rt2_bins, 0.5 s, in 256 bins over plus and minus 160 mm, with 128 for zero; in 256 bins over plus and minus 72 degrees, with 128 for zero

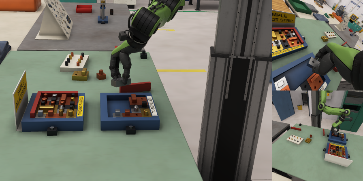R 402 -440 111, 10 3 -99, -71 -70 -9, 24, tips 16 26 124, 25 64 125, 7 65 125, -10 43 56. Base. Camera 1529 -235 558, -91 -12 -39, -15 99 4

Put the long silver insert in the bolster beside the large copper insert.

0 128 127 127 128 129 127 232 128 128 128 128 128 128 128 128 128 128 128 128 128 128 128
